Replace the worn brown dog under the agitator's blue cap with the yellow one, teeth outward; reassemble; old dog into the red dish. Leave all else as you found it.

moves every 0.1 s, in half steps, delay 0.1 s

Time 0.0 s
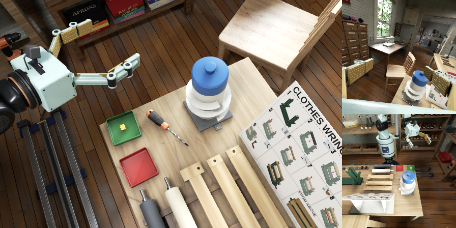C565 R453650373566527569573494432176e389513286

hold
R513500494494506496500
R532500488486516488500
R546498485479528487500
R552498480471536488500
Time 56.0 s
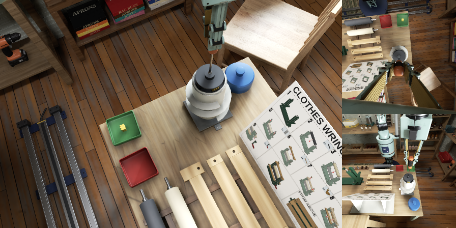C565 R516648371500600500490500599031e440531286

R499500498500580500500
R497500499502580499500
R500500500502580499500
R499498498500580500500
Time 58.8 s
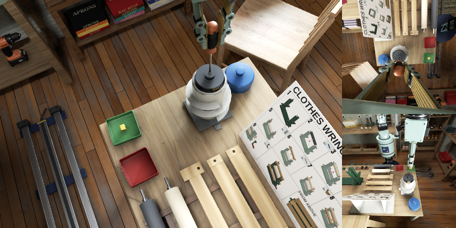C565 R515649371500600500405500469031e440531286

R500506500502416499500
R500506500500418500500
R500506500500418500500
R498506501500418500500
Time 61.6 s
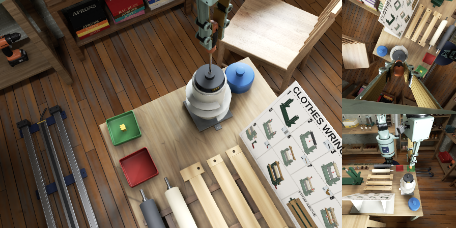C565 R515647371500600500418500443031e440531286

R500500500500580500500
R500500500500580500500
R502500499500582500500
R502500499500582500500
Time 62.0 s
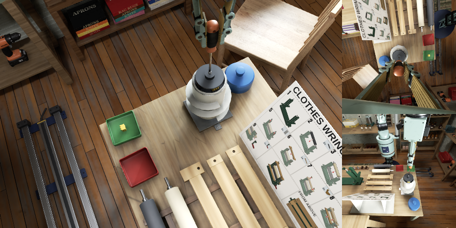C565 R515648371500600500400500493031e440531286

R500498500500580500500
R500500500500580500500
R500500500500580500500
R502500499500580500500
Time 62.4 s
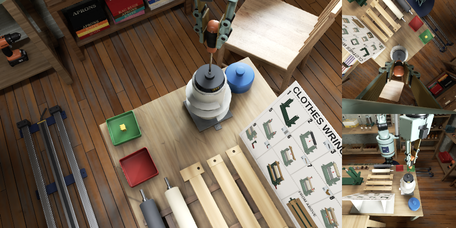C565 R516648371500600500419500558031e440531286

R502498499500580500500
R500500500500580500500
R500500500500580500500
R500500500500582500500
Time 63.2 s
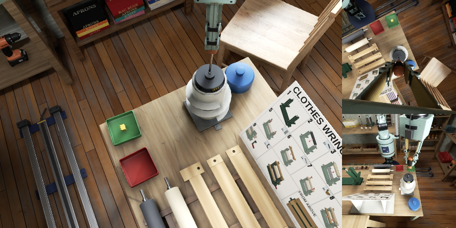C565 R516648370500600500528500596031e440531286

R500500500500580500500
R499498498500580500500
R499502498500570500500
R500508500500540500500
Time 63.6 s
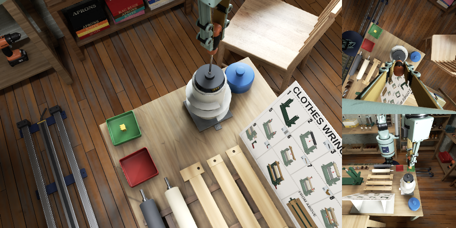C565 R516648370500600500578500563031e440531286

R501512502500502500500
R500508500500460500500
R500506500502430499500
R500506500500418500500
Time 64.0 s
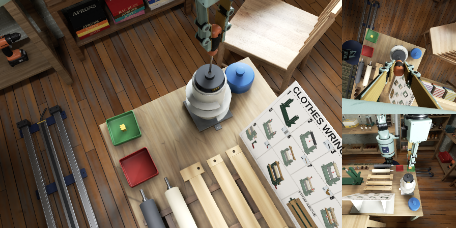C565 R516649370500600500577500564031e440531286

R501506502500418500500
R501506502500418500500
R500506500500418500500
R501506502500418500500
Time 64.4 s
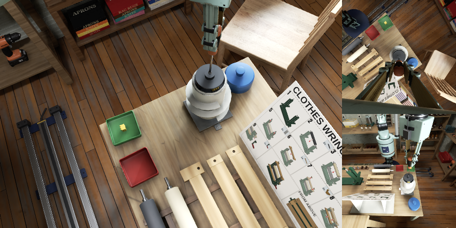C565 R516649370500600500519500598031e440531286

R500506500500418500500
R498506501500418500500
R498506501500416500500
R498506501500416500500
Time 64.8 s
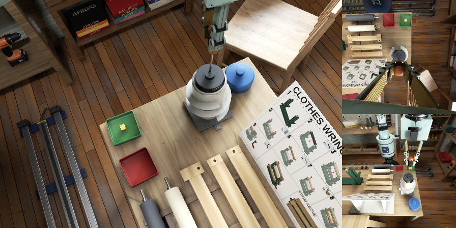C565 R516649371500600500466500594031e440531286

R501506502500418500500
R501506502500418500500
R500506500500416500500
R498506501500418500500
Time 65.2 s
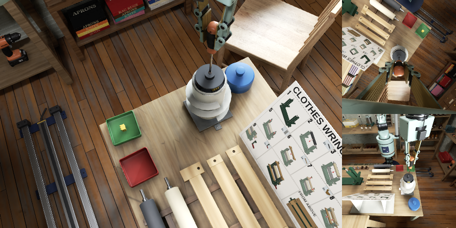C565 R516648371500600500413500550031e440532286

R498506501500418500500
R498506501500418500500
R500506500500416500500
R500506500500416500500
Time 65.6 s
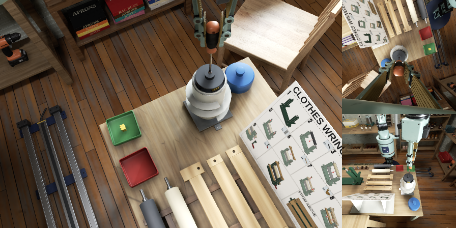C565 R515648371500600500400500491031e440531286

R500506500500418500500
R500506500500418500500
R499506498500416500500
R499506498500418500500
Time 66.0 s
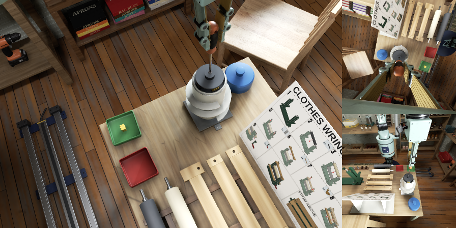C565 R515648371500600500424500435031e440531286

R499506498500418500500
R500506500500418500500
R500506500500416500500
R500506500500416500500
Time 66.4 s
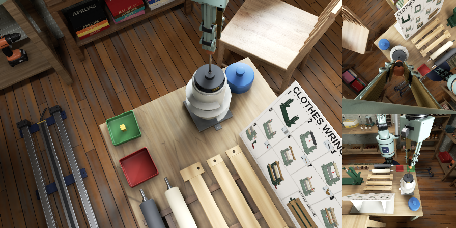C565 R515648371500600500468500405031e440531286

R499506498500418500500
R499506498500418500500
R499506498500418500500
R500506500500432500500
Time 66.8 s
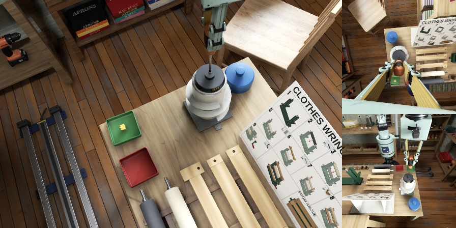C565 R515648370500600500536500407031e440531286

R500506500500464500500
hold
hold
R497484499
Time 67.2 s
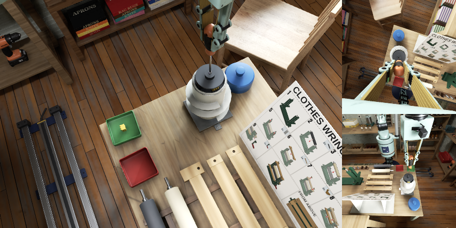C565 R515648370500600500557500418031e440531286

R490466498498500501500
R455468491491508499500
R420494486482518499500
R394522482470526496500
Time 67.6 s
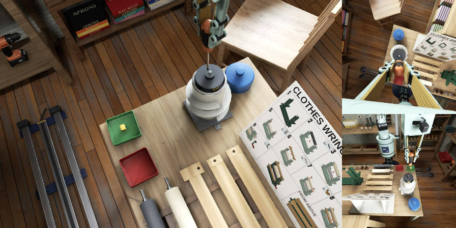C565 R511644369500600498554499416031e437529285

R387540481462532492500
R392558481457540486500
R403572481453544477500
R420584486454544468500
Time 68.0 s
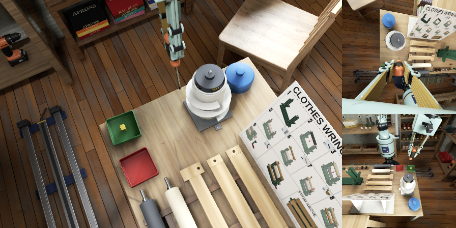C565 R488651365504597475531475408031e425529294

R434592489455542461500
R453594492461538456500
R468594496465534450500
R480590498471530447500
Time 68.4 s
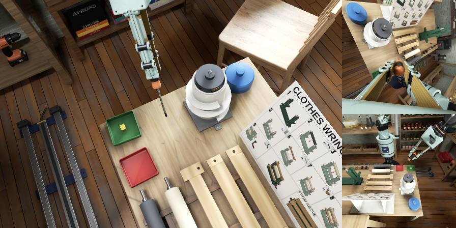C565 R474672363519578441485442420031e416550322

R488588498475526446500
R493586499480520443500
R496586502485516444500
R496584502486512443500
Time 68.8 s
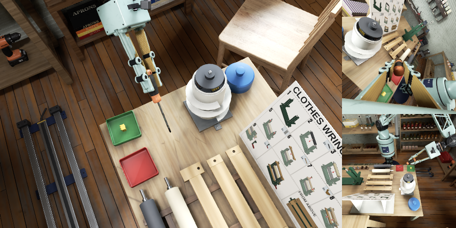C565 R471691362533555424447444436031e412575341

R498586501488508442500
R498586501491504443500
R496588502492500445500
R496590502495498448500
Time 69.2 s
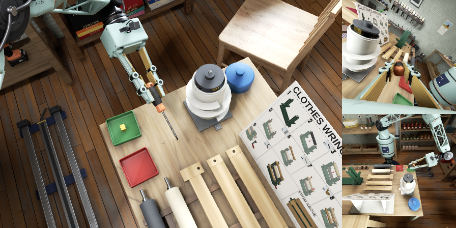C565 R471710363547531417423468445031e408603354

R496592502497494451500
R497600499499492457500
R498608501500492465500
R500604500500494480500
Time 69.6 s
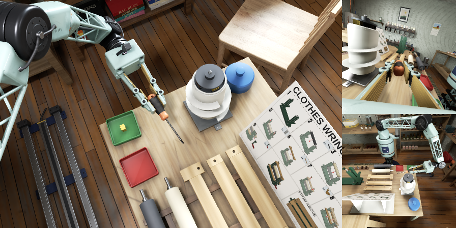C565 R470731363556511418418495443031e405632362

R499590498
R499566498503498501500
R500546500
R500530500
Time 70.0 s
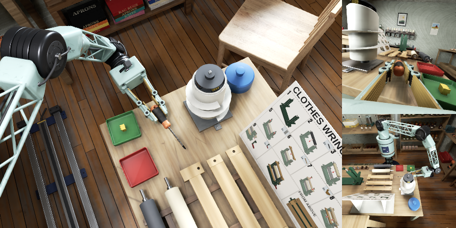C565 R470748363558507419419500442031e404648363

R500522500
R500512500
R502506499500500500510
R502502499500500500509
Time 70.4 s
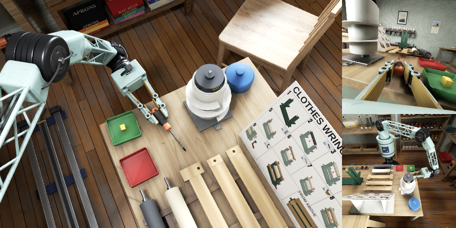C565 R470752363558508419419500442031e404650363

hold
hold
hold
hold
R500480500
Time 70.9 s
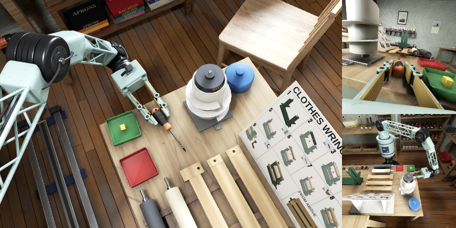C565 R470752363558508419419500442040e404651363

R500456500
R501434502502500504500
R502424504501500506500
R504420505504496515500
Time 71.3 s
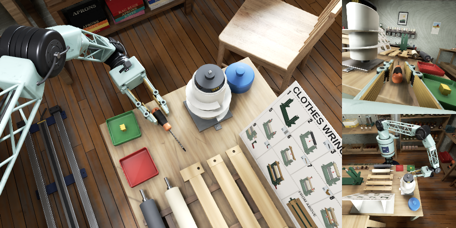C565 R470742363559509420419499441040e404637362

R506422508507492525500
R506420508508490529500
R506426508509488531500
R508430508510486533500
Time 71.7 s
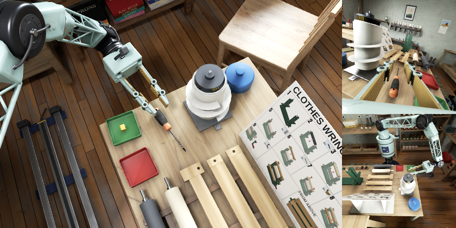C565 R471725365562523425425488435040e403608357

R508432508512484534500
R508434508512484534500
R508434508514482533500
R508436508514480533500
